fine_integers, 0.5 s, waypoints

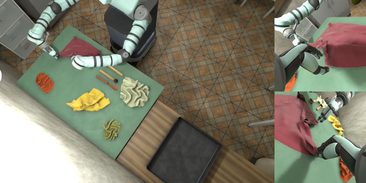R 719 -158 26, 0 0 -100, 21 98 0, 0, tips 9 35 105, 18 37 104, 5 44 106. L 671 18 45, 0 0 -100, 6 100 0, 40, tips 13 -13 104, 17 -66 105, 3 -66 106. Base. Camera 847 667 1245, -20 -15 -97, -57 82 -1
71940,-15789,2587,3279,31226,-10,0,912,3460,10467,1793,3742,10377,462,4439,10560,67085,1841,4464,-910,-31357,61,4017,1261,-1306,10444,1747,-6579,10546,317,-6587,10550,0,0,0

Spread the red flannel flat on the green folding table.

71946,-15804,2582,3274,31226,-15,0,1729,7029,8377,1407,1785,9176,408,3062,9819,66866,995,3785,-2672,-31264,-10,4032,1265,-1273,10447,1745,-6529,10557,316,-6506,10504,3,0,-1
